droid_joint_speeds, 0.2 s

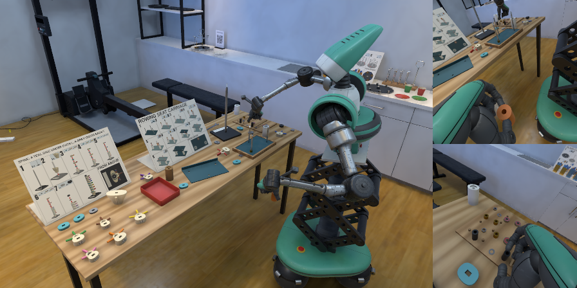R joints 98 39 -116 85 -127 83 -26, 608 -296 65, 34 0 -94, 0 -100 0, 14, tips 17 26 106, 17 68 107, 6 44 74, -10 41 66, -21 39 59. L joints -34 28 53 118 92 -99 -54, 208 400 77, -24 -25 -94, -71 71 0, 12, tips 17 -28 107, 18 -64 108, 6 -45 63, -10 -43 56, -22 -42 51. Torso joints 212. Base. Camera -54 1468 940, 40 -77 -49, -89 -46 1

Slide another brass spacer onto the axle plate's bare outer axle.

[-0.25, -0.14, 0.03, -0.98, 0.06, -0.44, -0.36, 0.85, 0.000, 0.000, 0.000, 0.000, 0.000, 0.000, 0.000, 0.000, 0.000, 0.000, 0.000, 0.000, 0.000, 0.000, 0.000, 0.00, 0.00, 0.00, 0.00, 0.00, 0.00, 0.00, 1.00, 0.000, 0.000, 0.000, 0.000, 0.000, 0.000, 0.000, 0.000, 0.000, 0.000, 0.000, 0.000, 0.000, 0.000, 0.000, 0.000, 0.000, 0.000, 0.00]
